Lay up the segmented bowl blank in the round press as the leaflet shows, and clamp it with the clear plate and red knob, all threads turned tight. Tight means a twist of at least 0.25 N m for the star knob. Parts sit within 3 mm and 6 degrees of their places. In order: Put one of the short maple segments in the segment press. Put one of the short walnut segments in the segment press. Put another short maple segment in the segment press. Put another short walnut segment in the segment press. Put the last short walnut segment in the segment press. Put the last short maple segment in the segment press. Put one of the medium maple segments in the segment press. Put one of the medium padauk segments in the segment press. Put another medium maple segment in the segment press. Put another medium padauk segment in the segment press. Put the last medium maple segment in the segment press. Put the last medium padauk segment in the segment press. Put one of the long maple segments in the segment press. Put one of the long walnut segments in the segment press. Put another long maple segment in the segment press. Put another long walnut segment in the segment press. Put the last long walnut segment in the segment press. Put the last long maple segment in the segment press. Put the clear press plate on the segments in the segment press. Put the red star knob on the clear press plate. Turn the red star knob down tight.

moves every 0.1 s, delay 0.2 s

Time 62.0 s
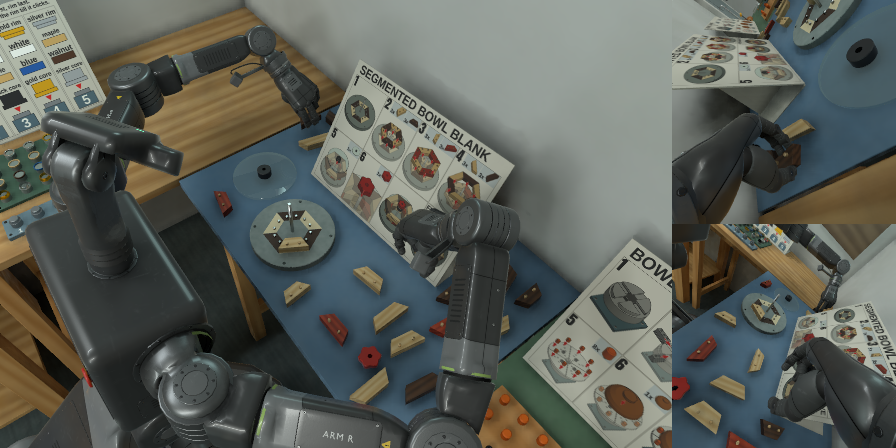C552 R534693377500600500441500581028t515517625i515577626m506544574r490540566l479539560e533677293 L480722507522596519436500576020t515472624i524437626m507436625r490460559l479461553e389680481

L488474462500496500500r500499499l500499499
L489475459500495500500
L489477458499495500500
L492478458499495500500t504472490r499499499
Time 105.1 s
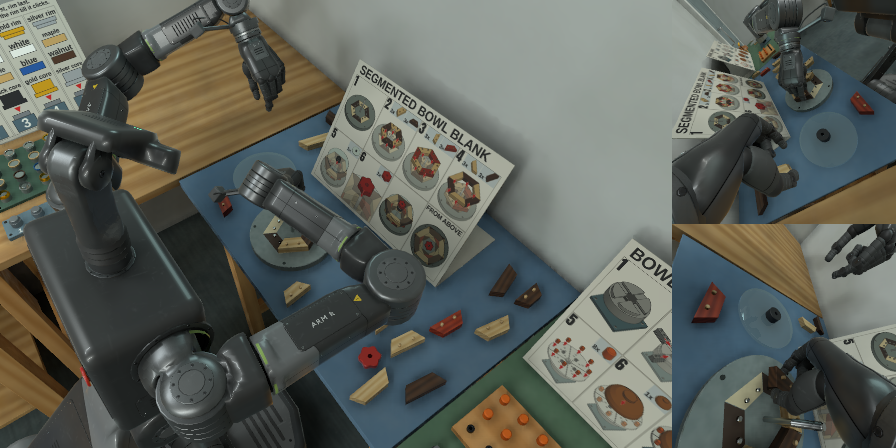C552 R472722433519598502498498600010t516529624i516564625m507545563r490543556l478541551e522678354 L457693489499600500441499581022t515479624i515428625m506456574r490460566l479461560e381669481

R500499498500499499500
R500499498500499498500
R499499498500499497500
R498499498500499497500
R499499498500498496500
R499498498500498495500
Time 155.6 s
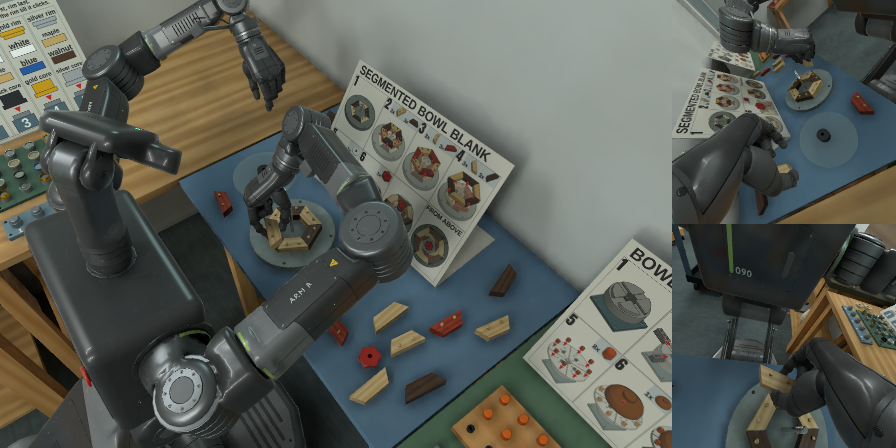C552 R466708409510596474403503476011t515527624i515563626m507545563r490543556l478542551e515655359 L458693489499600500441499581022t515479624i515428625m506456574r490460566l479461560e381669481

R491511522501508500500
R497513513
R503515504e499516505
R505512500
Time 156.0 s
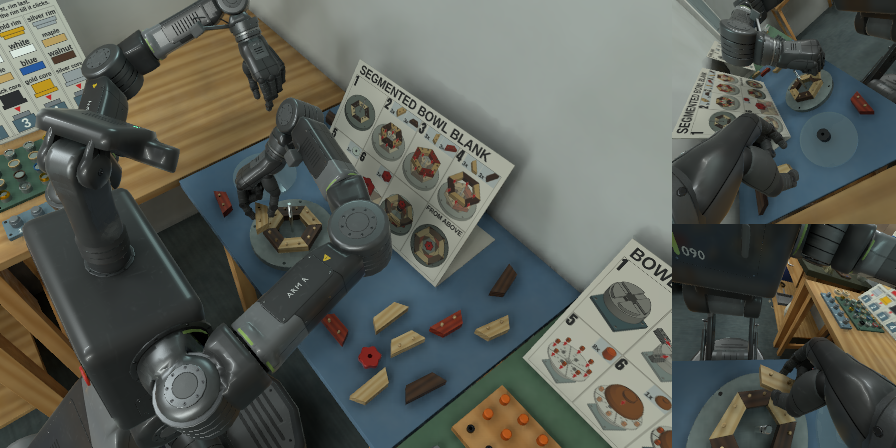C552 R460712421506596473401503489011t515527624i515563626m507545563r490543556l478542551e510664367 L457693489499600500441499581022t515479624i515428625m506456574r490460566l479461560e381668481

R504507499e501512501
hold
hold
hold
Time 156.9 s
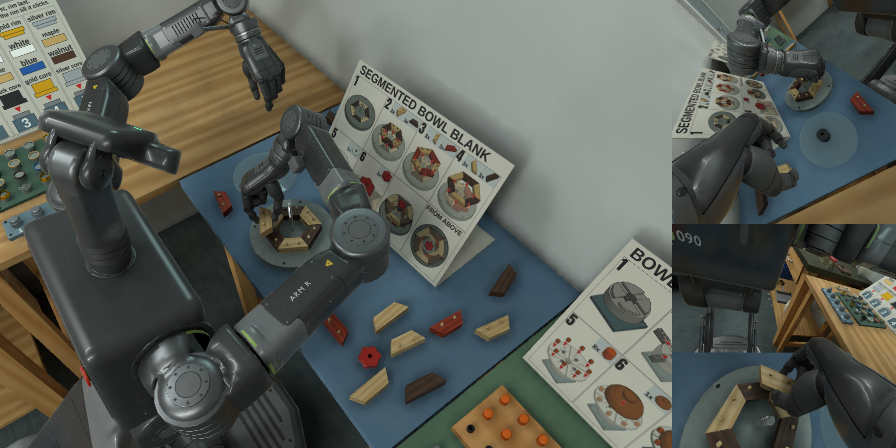C552 R461717421506596474401503489011t515527624i515563626m507545563r490543556l478542551e510670368 L457693489499600500441499581022t515479624i515428625m506456574r490460566l479461560e381669481

R501502498
R501502498499500501500
R500502498
R499502499
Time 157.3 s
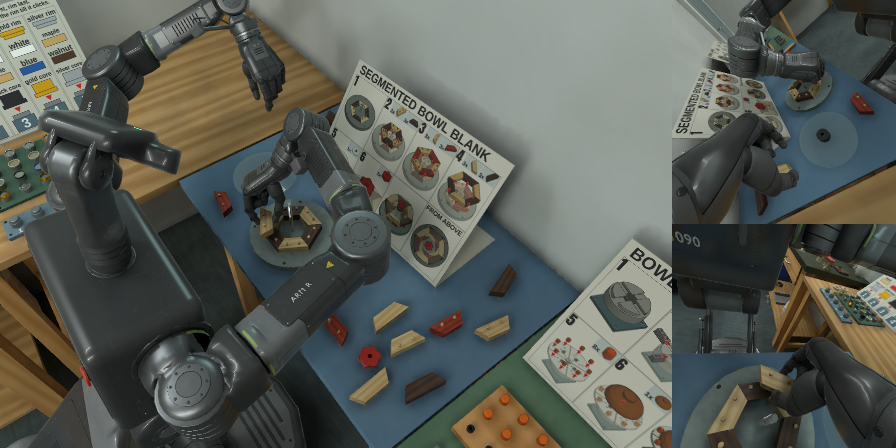C552 R462718421504596472400501490011t515527624i515563626m507545563r490543556l478542551e510672368 L457693489499600500441499581022t515479624i515428625m506456574r490460566l479461560e381669481

R499501499
R500501498
R500502498
R500502498
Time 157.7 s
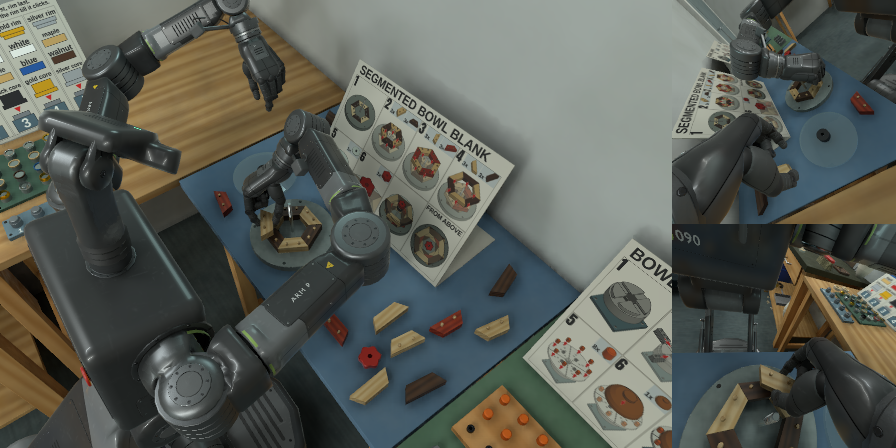C552 R462719421503596471401500490011t515527624i515563626m507545563r490543556l478542551e510672368 L457693489499600500441499581022t515479624i515428625m506456574r490460566l479461560e381669481

R500502499
R500502499
R500502498
hold
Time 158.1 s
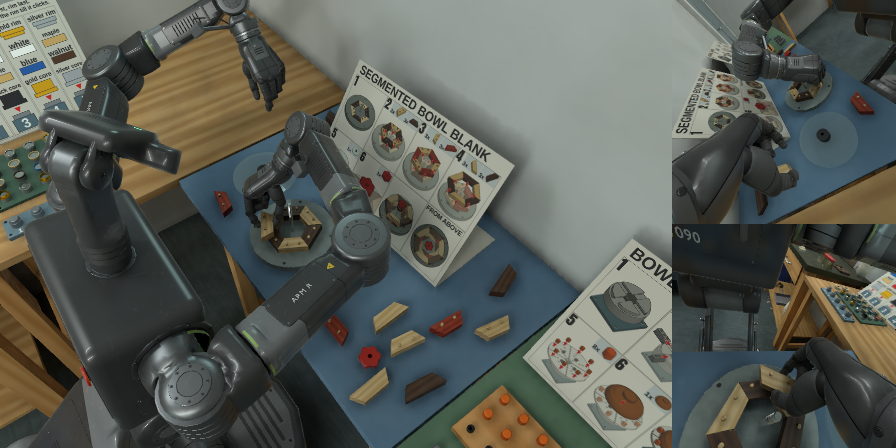C552 R462720421503596471401500490011t515527624i515563626m507545563r490543556l478542551e510673368 L457693489499600500441499581022t515479624i515428625m506456574r490460566l479461560e381669481

hold
R500499499
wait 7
Rt502515496i502486495
Rt501507498i501493498
Rt500499500i500501500
hold
Rt500498500i500501500
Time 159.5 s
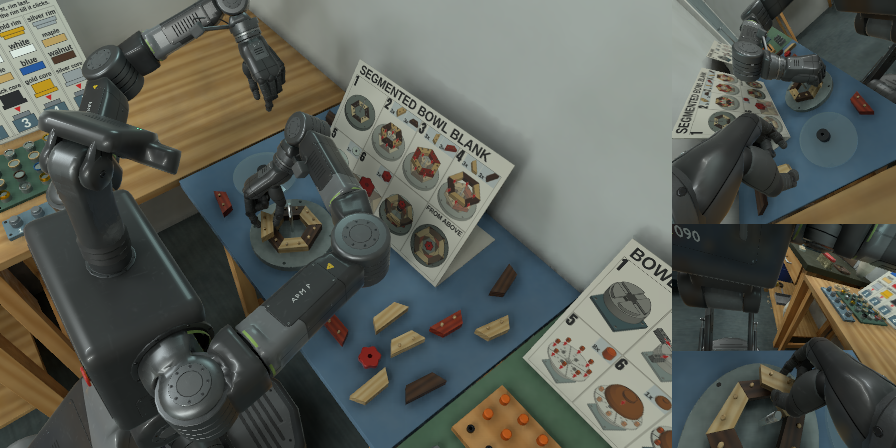C552 R462720421503596471401500490012t515527624i515564626m507545563r490543556l478542551e510673368 L457693489499600500441499581022t515479624i515428625m506456574r490460566l479461560e381669481

Rt500498500i500502500
Rt500497500i500503500
Rt500496500i500506500m500499504r500498503l500499501
Rt500498500m500498507r500498506l501498505
Rm499498508r500500505l500498504
Rm499500506r500500503l501498504
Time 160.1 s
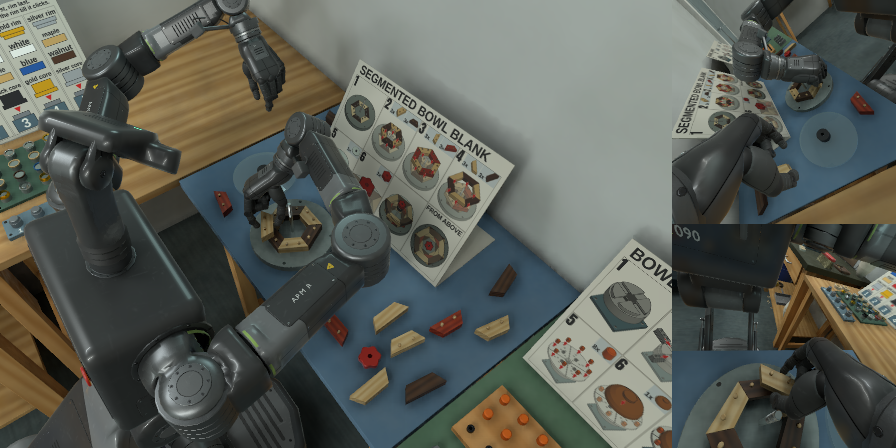C552 R462720421503596471401500490019t515522624i515570626m507544565r490541558l478541552e510673368 L457693489499600500441499581022t515479624i515428625m506456574r490460566l479461560e381669481

Rm500501504r500500502l500499504
Rm500500502r500500502
Rm500500502r500500502l500500503
Rr500500502
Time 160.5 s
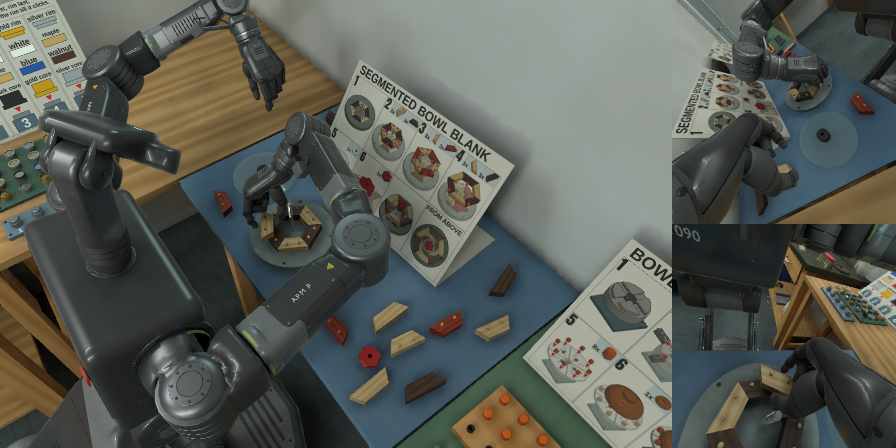C552 R462720421503596471401500490020t515522624i515572626m506543573r490541562l479539557e510673368 L457693489499600500441499581022t515479624i515428625m506456574r490460566l479461560e381669481

Rt500499500
R499496498r500499501
R499491498r500499501
R498484498
R497477498r500500501
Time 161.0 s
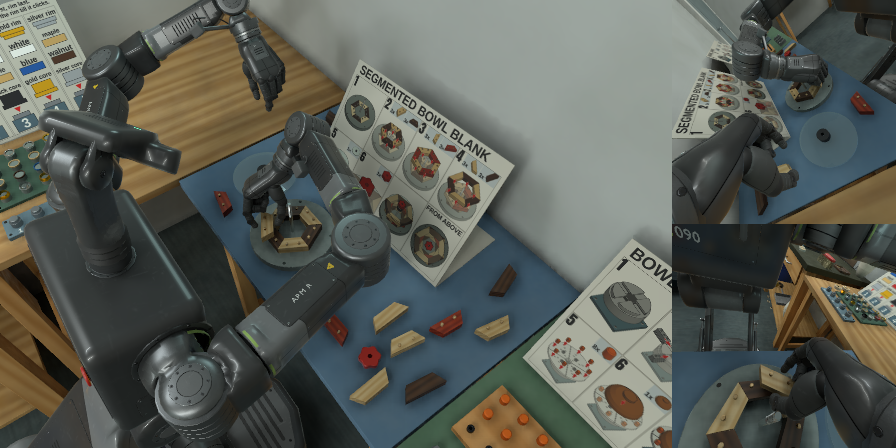C552 R462720421503596471401500490021t515522624i515572626m506543574r490541565l478539560e510673368 L457693489499600500441499581022t515479624i515428625m506456574r490460566l479461560e381669481

R494472494500499500500
R491469489500498500500e499482498
R499476480500495500500
R512488470500492500500
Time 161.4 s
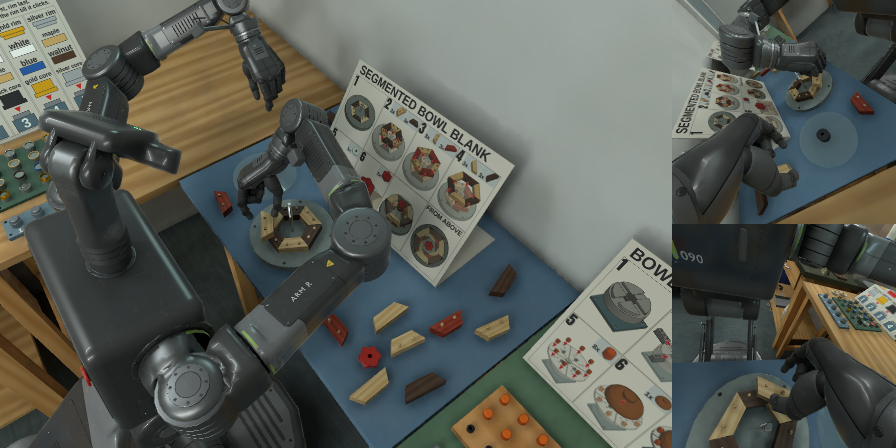C552 R460712420503596471401500490021t515521624i515572626m506543574r490540566l478539560e510669368 L457693489499600500441499581022t515479624i515428625m506456574r490460566l479461560e381669481

R522499465500491500500
R526502464500490500500e520501476
R525502465500490500500
R524501464500490499500
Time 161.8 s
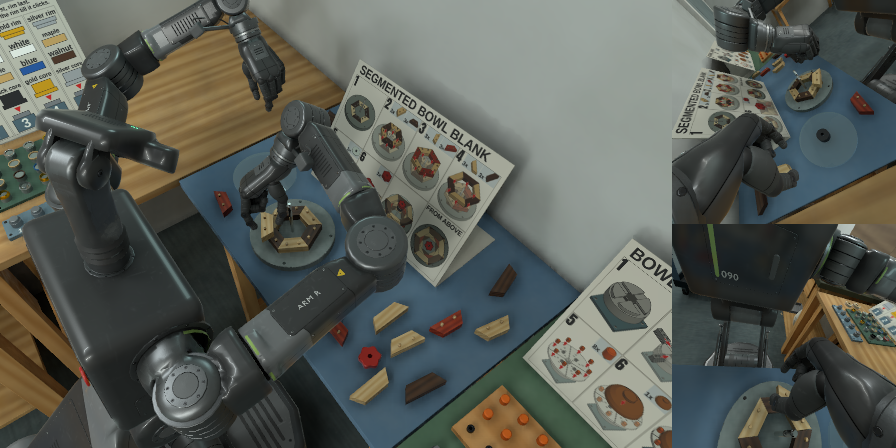C552 R466706408507596473402501478021t515521624i515572626m506543574r490540566l478539560e516666361 L458693489499600500441499581022t515479624i515428625m506456574r490460566l479461560e381668481

R524501463500490499500e517501473
R525502463500490500500
R525503463500490500500
R525503463500490500500e513503470
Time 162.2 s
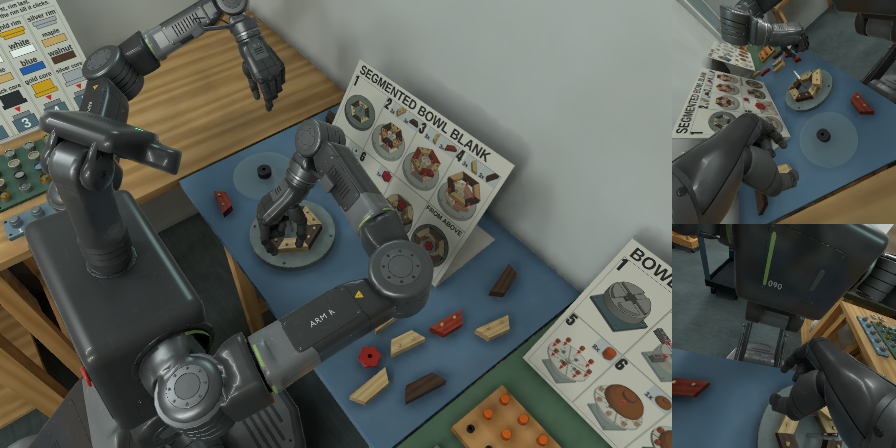C552 R476707393512596475407502464021t515521624i515572626m506543574r490540566l478539560e524667350 L457693489499600500441499581022t515479624i515428625m506456574r490460566l479461560e381669481

R525503462500490500500
R525503463500491499500e510492467
R524505464500491499500e507483467
R524504466500491500500e504478468
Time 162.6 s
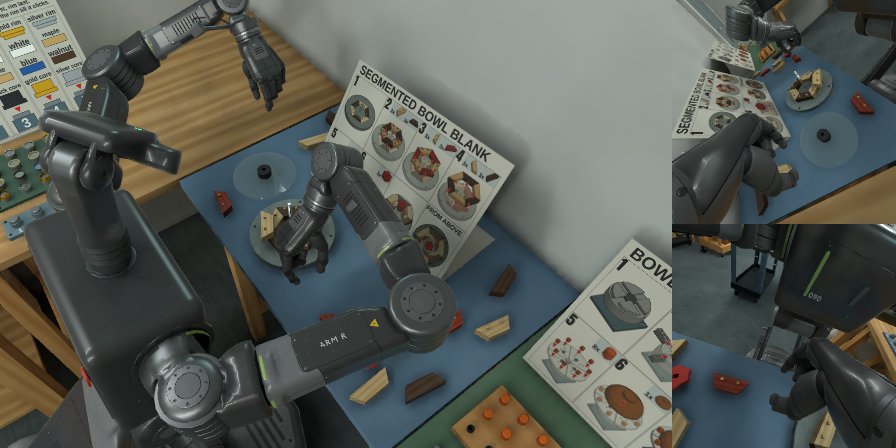C552 R488709378515596477413502451021t515521624i515572626m506543574r490540566l478539560e530668337 L457693489499600500441499581022t515479624i515428625m506456574r490460566l479461560e381669481

R520509471500492500500e502483474
R514515479500494500500
R509518488e502504491
R505519494
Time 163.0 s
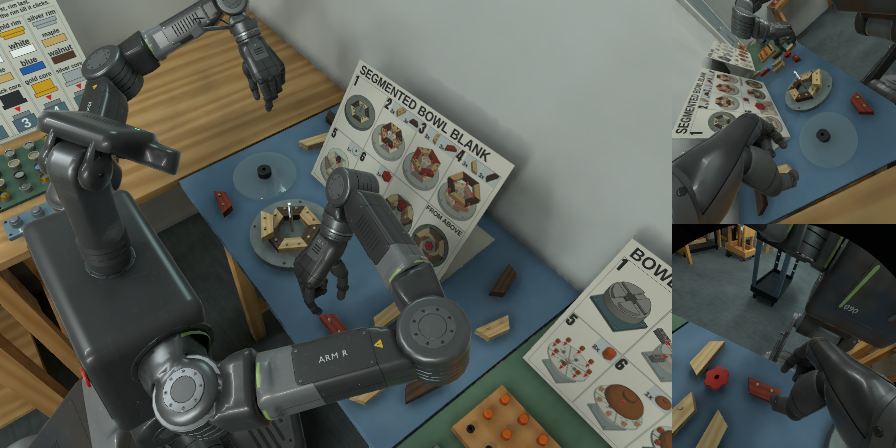C552 R497712366518596480419503441021t515521624i515572626m506543574r490540566l478539560e532661323 L457693489499600500441499581022t515479624i515428625m506456574r490460566l479461560e381669481

R502515498500499500500
R500512499
R499507499
hold
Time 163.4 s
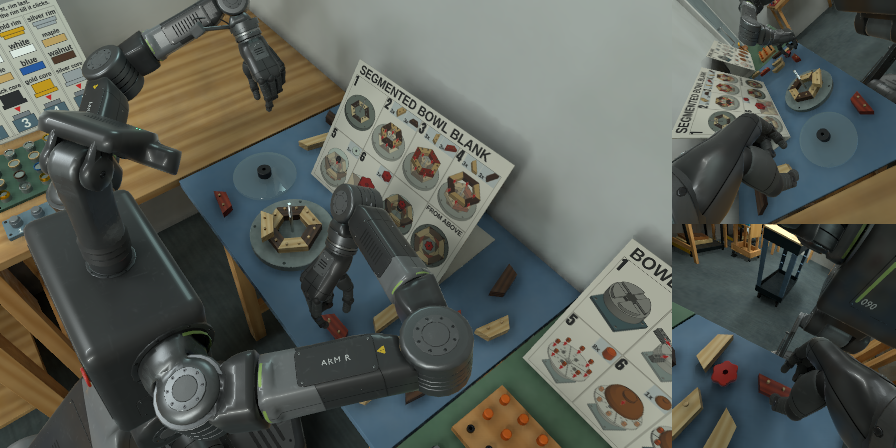C552 R499719364518596480421502439021t515521624i515572626m506543574r490540566l478539560e533664321 L458693489499600500441499581022t515479624i515428625m506456574r490460566l479461560e381669481

hold
R500500499
R499503500
R499507500500501499500
R499511500
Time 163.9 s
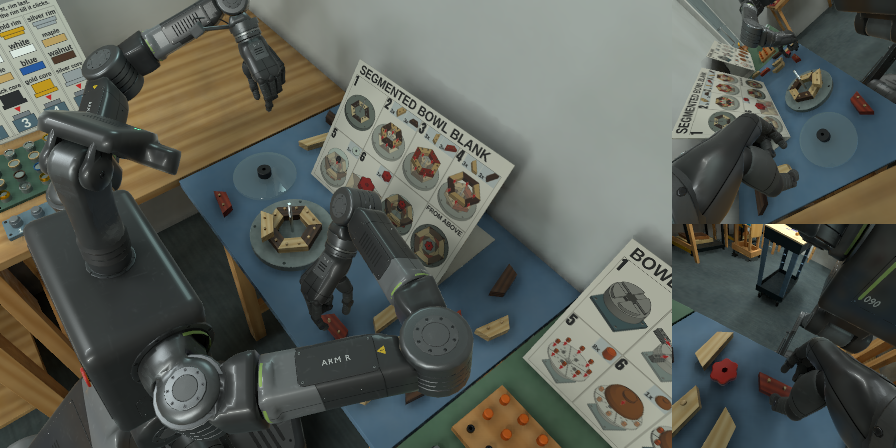C552 R499721364518596480421502439021t515521624i515572626m506543574r490540566l478539560e533665321 L457693489499600500441499581022t515479624i515428625m506456574r490460566l479461560e381669481

R499513499
R499513499
R499511499e500503503
R499507499
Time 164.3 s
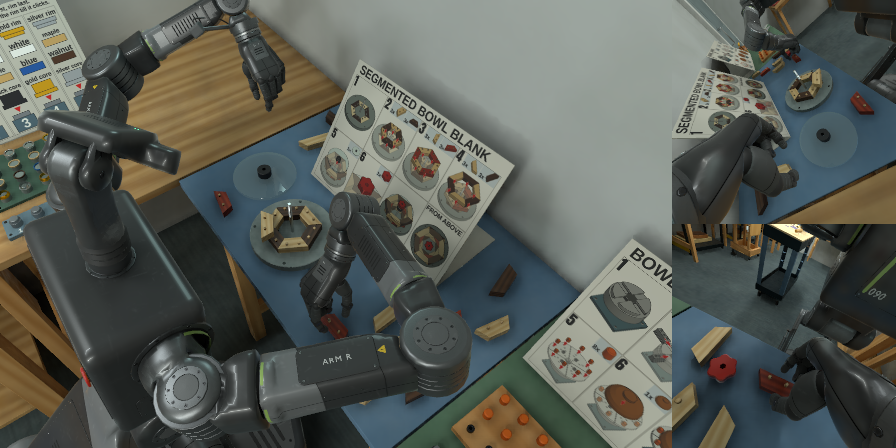C552 R499725364519596479420503440021t515521624i515572626m506543574r490540566l478539560e534668322 L457693489499600500441499581022t515479624i515428625m506456574r490460566l479461560e381669481

R500503499
R500501499
hold
hold
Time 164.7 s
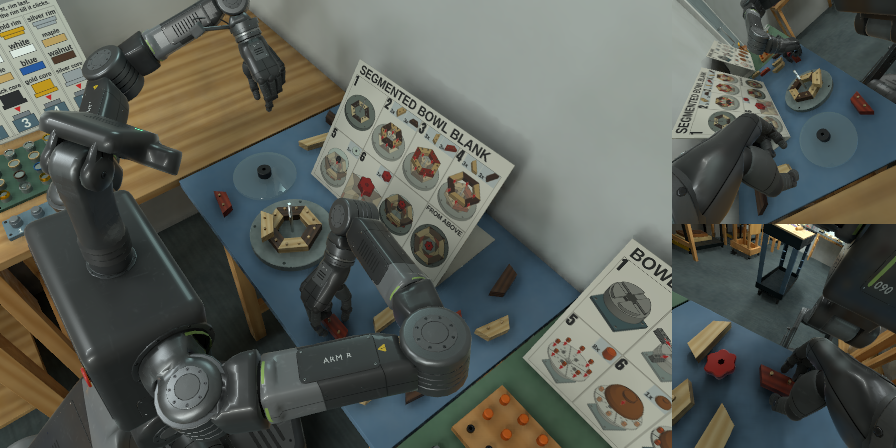C552 R498729365519596480420503439021t515521624i515572626m506543574r490540566l478539560e534669322 L457693489499600500441499581022t515479624i515428625m506456574r490460566l479461560e381669481

hold
Rt500504500i500494499
hold
Rt500504500i500495500
Rt500504500i500497500
Ri500496500
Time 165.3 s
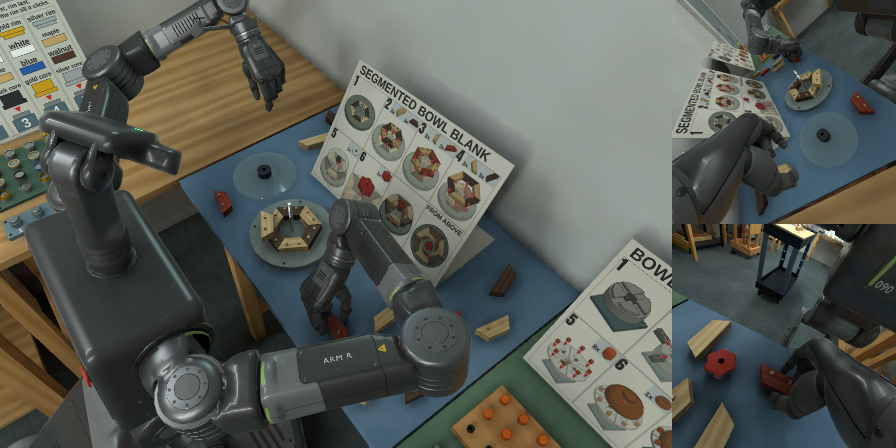C552 R498729365519596480420503439016t515524624i515568625m506543574r490540566l478539560e534669322 L457693489499600500441499581022t515479624i515428625m506456574r490460566l479461560e381669481

Rt500504500i500495500
Rt500502499i500497499
Rt501508498i501492498m500500498r500500498l500501498
Rt501514496i502487495m500500497r500500497l501500497
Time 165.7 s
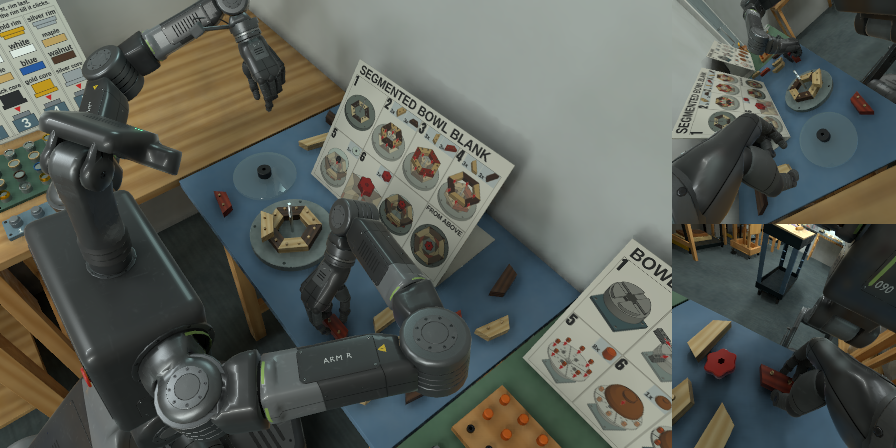C552 R498729364519596480420503439012t515527624i515565626m506543574r490540566l478539560e534669322 L457693489499600500441499581022t515479624i515428625m506456574r490460566l479461560e381669481

Rt501515496i502486496m500500497r500500497l501501497
Rt501515496i502486496m500500497r500500497l501501497
R499496498m500500497r500500497
R500489498m500500497r500500497l500500498
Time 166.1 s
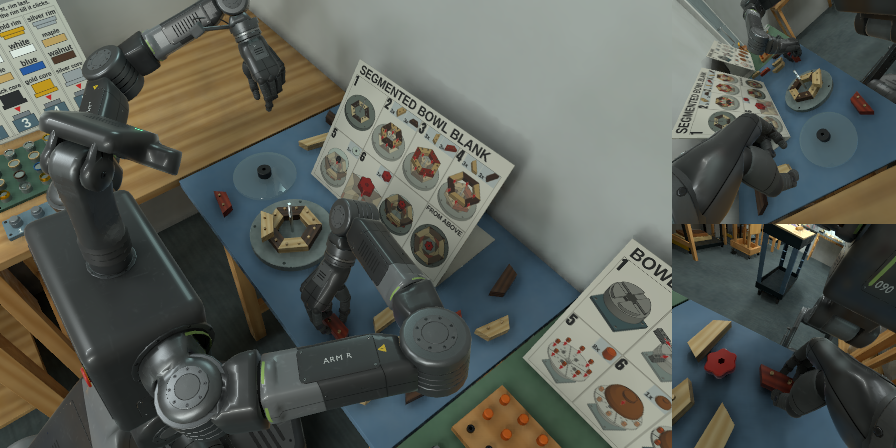C552 R498729365519596480420503439011t515528624i515564625m506543572r490540563l479539557e534669322 L457693489499600500441499581022t515479624i515428625m506456574r490460566l479461560e381669481

R500481499m500500497r500500497l500500498
R499473500500501500500
R495470505500504500500m500500497r500501497l500501498
R489471514500510500500e496484510
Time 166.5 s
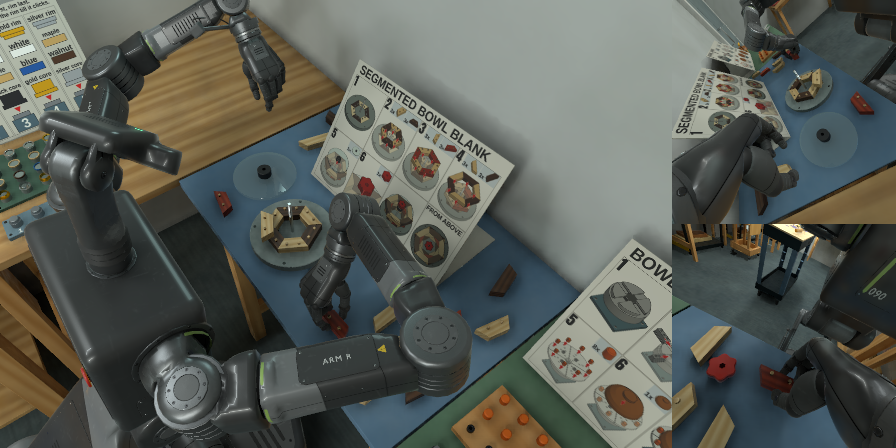C552 R498724364519596480420503440010t515528624i515564625m507544568r490540559l479540554e534667322 L457693489499600500441499581022t515479624i515428625m506456574r490460566l479461560e381669481

R485477521500515500500m500500497l500501498
R483483525499517501500m500501498r500501499
R483486525500516501500
R483487525500517500500e494492516
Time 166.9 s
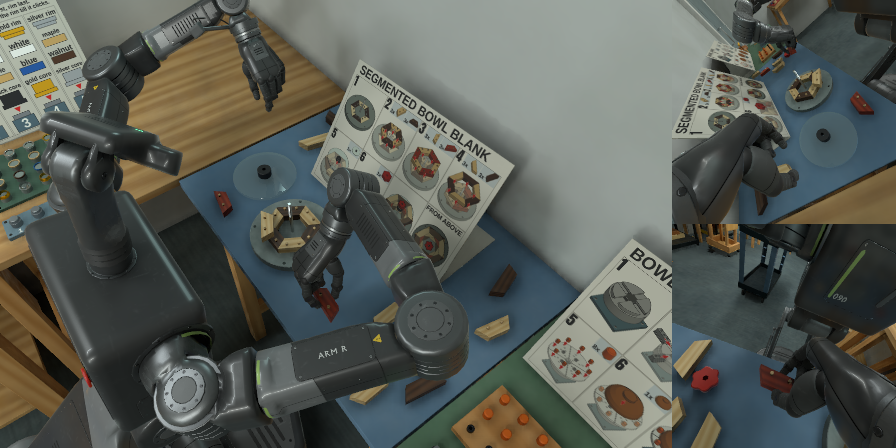C552 R493713371515596477412503453010t515528624i515564625m507544564r490541557l479541551e532661325 L457693489499600500441499581022t515479624i515428625m506456574r490460566l479461560e381669481

R483487523500517500500m500501499r499501499
R483486523501517500500
R483487523501517501500e495493512
R484487524501517501500
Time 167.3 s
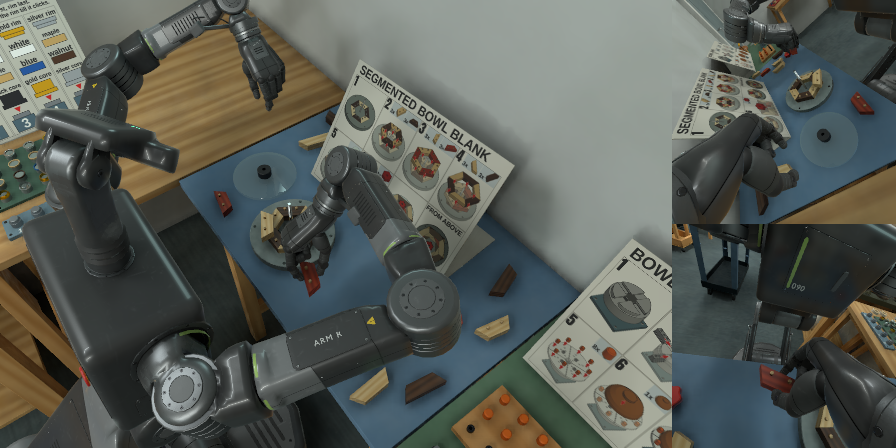C552 R486708382509596473403502476011t515528624i515564625m507545563r490542556l478541551e530658331 L457692489499600500441499581022t515479624i515428625m506456574r490460566l479461560e380668481

R484488524500517500500
R484486523500517500500
R484486522501516500500e494491509
R484487523501516501500e495497511
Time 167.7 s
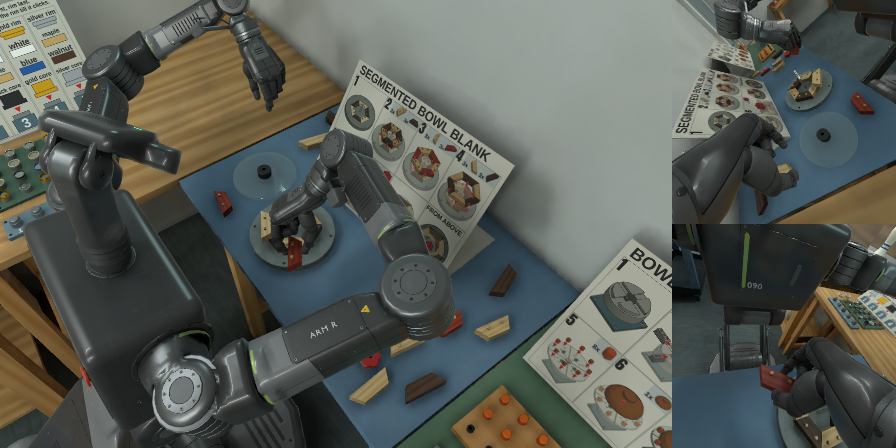C552 R479703392502596472400502500011t515528624i515564625m507545563r490543556l478541551e528655336 L458693489499600500441499581022t515479624i515428625m506456574r490460566l479461560e381669481

R485489524501517501500
R487492525500517501500
R489491526501517500500
R491493527501517500500
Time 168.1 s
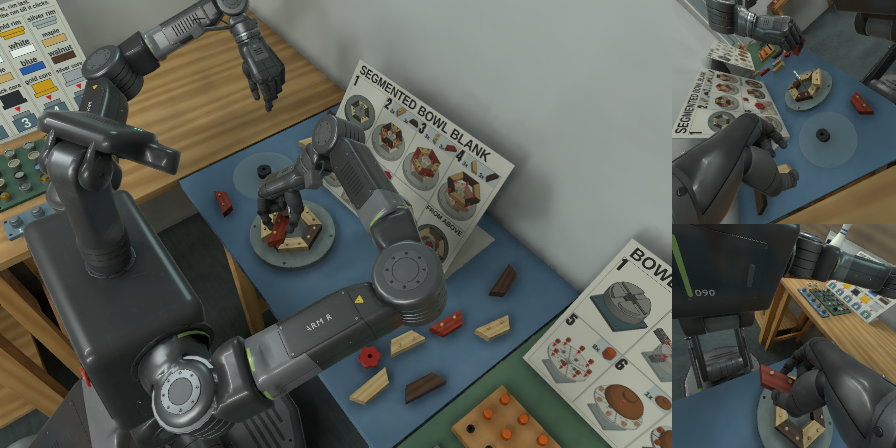C552 R473698401495596472402501521011t515528624i515564625m507545563r490543556l478541551e525653340 L457693489499600500441499581022t515479624i515428625m506456574r490460566l479461560e381669481

R493493528501517500500e496505512
R494495529500517500500
R495496529500517500500
R495495529501517500500
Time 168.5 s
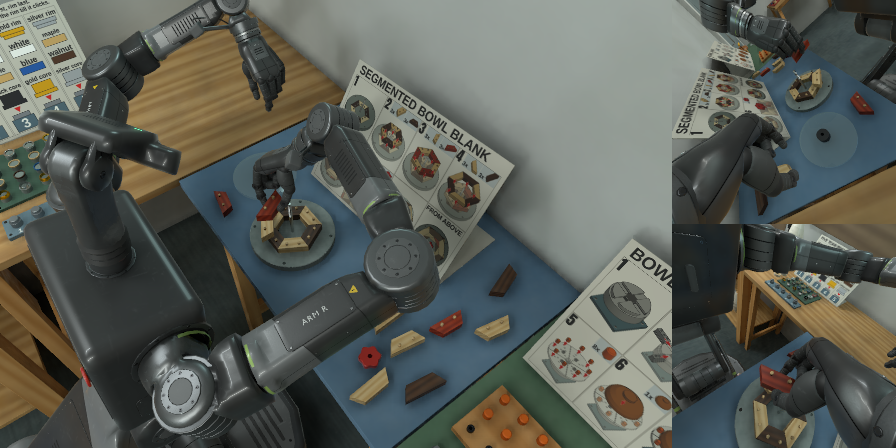C552 R468695413488596475410501544011t515528624i515564625m507545563r490543556l478541551e523652345 L457693489499600500441499581022t515479624i515428625m506456574r490460566l479461560e381669481

R494496528501516500500
R495495529501517500500
R496499528501517500500
R498506525501516500500e492495509
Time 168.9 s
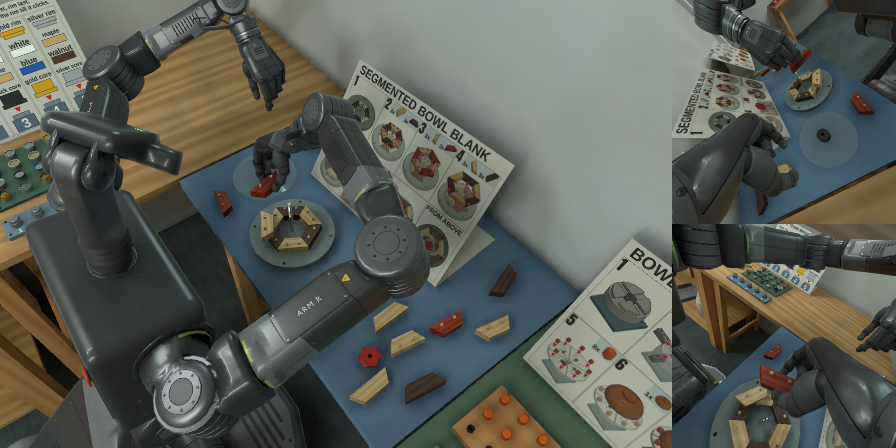C552 R465694428482596479426501567011t515528624i515564625m507545563r490543556l478541551e520651350 L457693489499600500441499581022t515479624i515428625m506456574r490460566l479461560e381669481

R500518516501512500500
R502529503501506500500
R505536494e508515496
R506532492
